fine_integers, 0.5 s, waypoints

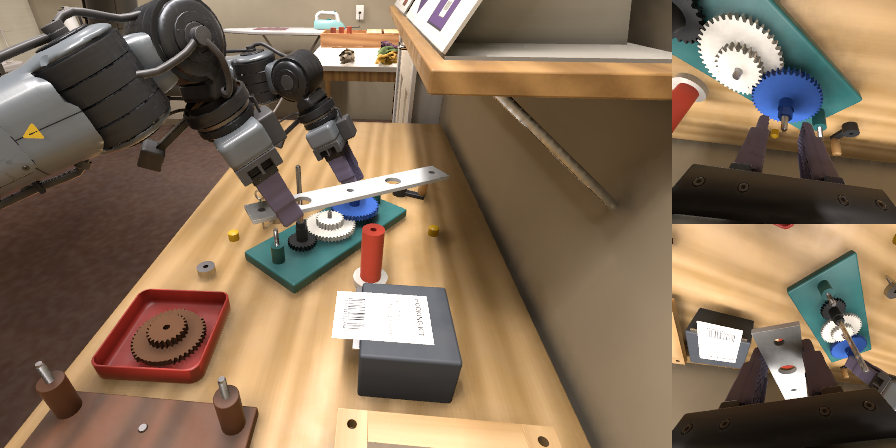R 316 -20 176, 36 21 -91, -53 85 -1, 42. L 395 212 100, 47 -5 -88, 9 100 0, 36. Base. Camera 422 -420 409, -8 84 -54, 100 9 0
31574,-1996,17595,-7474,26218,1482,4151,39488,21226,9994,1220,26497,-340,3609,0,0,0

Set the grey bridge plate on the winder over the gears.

29990,7118,19510,-11304,24883,2480,3168,29161,22052,8305,-6832,28061,884,4909,-11,9,1
